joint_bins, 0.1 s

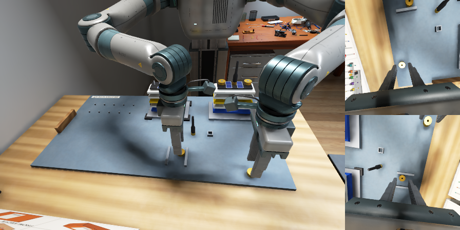R joints 83 20 -88 78 83 -88 -32, 696 -88 922, 1 0 -100, 100 0 1, 40. L joints 84 18 -91 64 86 -85 -44, 746 123 915, 0 -1 -100, -100 0 0, 40. Torso joints 734. Base. Camera 1049 -15 1344, -75 -17 -64, -15 98 -9

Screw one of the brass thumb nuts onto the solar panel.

128 128 128 128 128 128 128 80 128 128 128 128 128 128 128 80 128 128 128 128
